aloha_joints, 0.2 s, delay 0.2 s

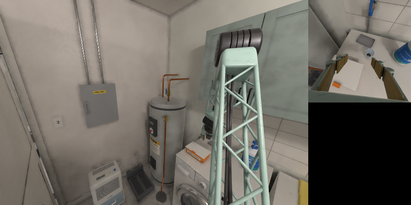R joints 60 31 122 39 -11 -22, 402 -728 180, 18 -55 -82, -97 -22 -7, 100. Torso joints 148. Base. Camera 55 155 775, 78 -57 -27, -59 -81 0
[1.050, 0.547, 2.135, 0.672, -0.188, -0.377, 0.57, 0.148, 0.000, 0.000, 0.000]

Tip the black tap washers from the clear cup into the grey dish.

[0.972, 0.661, 2.141, 0.930, -0.527, -0.347, 0.57, 0.148, 0.000, 0.000, 0.000]
